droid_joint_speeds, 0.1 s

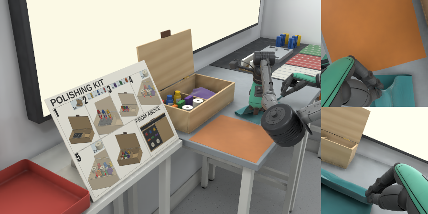R joints 0 87 -39 139 -37 -51 127, 423 -233 854, 55 24 -80, 84 -17 52, 0, tips 15 43 125, 24 49 125, 6 50 126, -10 43 56, -22 42 51. L joints 56 21 -56 102 55 -103 172, 470 -15 857, 23 -65 -72, 25 -68 69, 0, tips 14 -42 124, 24 -49 125, 6 -49 126, -10 -43 56, -22 -42 51. Torso joints 235. Base. Camera 36 1218 1439, 53 -74 -42, -81 -58 0

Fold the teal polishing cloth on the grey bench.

[-0.16, -0.17, -0.15, -0.06, -0.45, -0.21, 0.05, 1.00, 0.000, 0.000, 0.000, 0.000, 0.000, 0.000, 0.000, 0.000, 0.000, 0.000, 0.000, 0.000, 0.000, 0.000, 0.000, -0.41, -0.20, 0.25, 0.12, -0.54, -0.32, 0.01, 1.00, 0.000, 0.000, 0.000, 0.000, 0.000, 0.000, 0.000, 0.000, 0.000, 0.000, 0.000, 0.000, 0.000, 0.000, 0.000, 0.006, 0.000, 0.000, 0.00]
